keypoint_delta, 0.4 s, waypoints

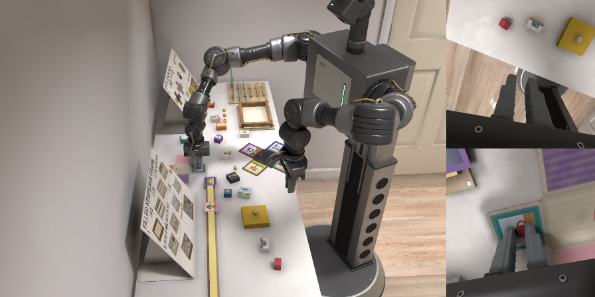R -142 1307 1604, 0 100 0, -100 0 -3, 13. L 193 1008 1123, 0 100 0, -22 0 98, 13. Base. Camera 1321, -1 60 80, 100 2 0

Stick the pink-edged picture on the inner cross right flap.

R500476499502500501502501500 L499500500501501500501500500 B500500500
